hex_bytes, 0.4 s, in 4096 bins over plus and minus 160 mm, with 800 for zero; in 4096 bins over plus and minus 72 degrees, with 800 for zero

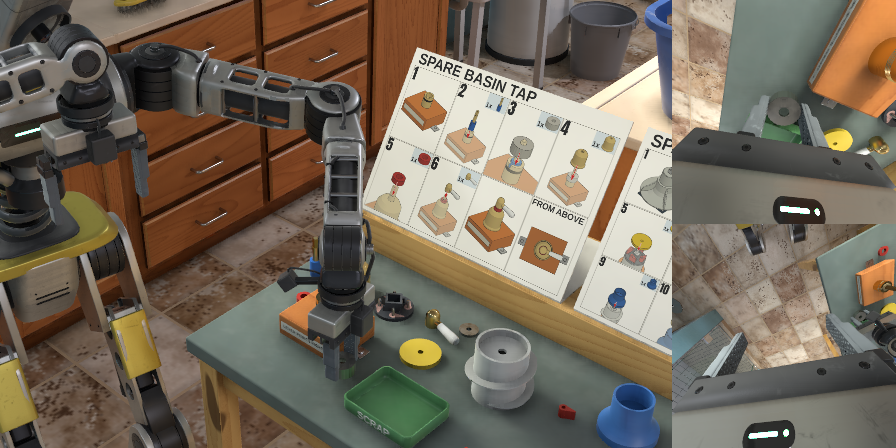R -313 711 1146, 0 100 0, 82 0 57, 110. L 8 1012 1167, 0 100 0, 54 0 84, 41. Base. Camera 1052, 0 55 84, 100 0 0

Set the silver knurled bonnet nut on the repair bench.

8008008008008008000007FB7FA90A7F9808818B79800800800
